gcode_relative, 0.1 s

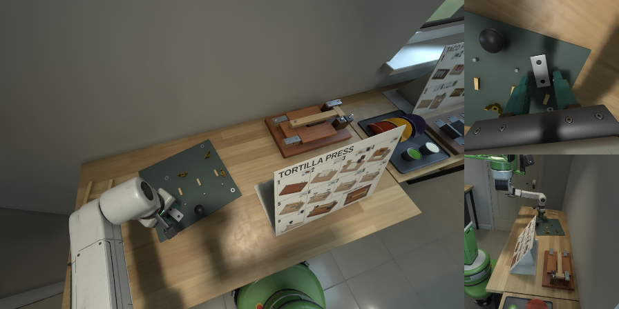R 627 360 61, 0 -1 -100, -63 78 -1, 40. Base. Head -17 63. Camera 503 177 619, 43 -13 -89, -29 -96 0

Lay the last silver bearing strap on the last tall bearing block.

G91 G1 X0.1 Y0.1 Z-0.7
